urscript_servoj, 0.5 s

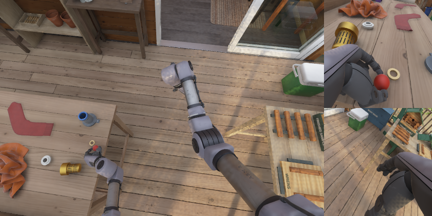R joints 35 -7 64 141 103 -77, 579 -202 974, 10 6 -99, -25 -96 -8, 96, tips 15 -12 123, 26 105 124, 5 106 125, -16 106 122, -40 102 103. L joints -16 0 74 -61 -45 156, 366 367 820, 65 3 -76, 17 -98 10, 17, tips 14 -24 124, 22 -68 125, 5 -44 71, -11 -40 63, -27 -38 56. Torso joints 630. Base. Camera 215 -9 1717, 36 -6 -93, -16 -99 0
servoj([0.6084, -0.1223, 1.1168, 2.4631, 1.8057, -1.3443]) # right
rq_move(0) # right
set_thumb([0.015, -0.012, 0.123]) # right
set_index([0.026, 0.105, 0.124]) # right
set_middle([0.005, 0.106, 0.125]) # right
set_ring([-0.016, 0.106, 0.122]) # right
set_little([-0.040, 0.102, 0.103]) # right
servoj([-0.2866, 0.0046, 1.2926, -1.0589, -0.7801, 2.7294]) # left
rq_move(210) # left
set_thumb([0.014, -0.024, 0.124]) # left
set_index([0.022, -0.068, 0.125]) # left
set_middle([0.005, -0.044, 0.071]) # left
set_ring([-0.011, -0.040, 0.063]) # left
set_little([-0.027, -0.038, 0.056]) # left
set_torso([0.630])
set_base([0.000, 0.000, 0.0000])

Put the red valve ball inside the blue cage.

servoj([-0.2964, 0.0018, 1.3467, -1.0249, -0.8028, 2.6769]) # left
rq_move(250) # left
set_thumb([0.016, -0.032, 0.123]) # left
set_index([0.021, -0.061, 0.124]) # left
set_middle([0.005, -0.044, 0.066]) # left
set_ring([-0.011, -0.041, 0.057]) # left
set_little([-0.027, -0.039, 0.053]) # left
set_base([0.000, 0.000, 0.0001])
